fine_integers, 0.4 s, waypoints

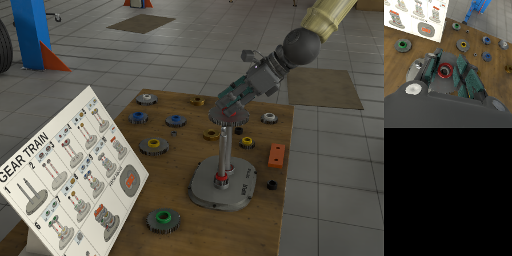R 755 -115 229, 70 -16 -69, -23 -97 -1, 36. Base. Camera 885 859 688, -3 -88 -48, -100 3 1
75504,-11476,22902,27984,-3270,11908,3564,0,0,0

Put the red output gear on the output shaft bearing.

75401,-11494,13649,27984,-3257,11903,2373,2,0,-1
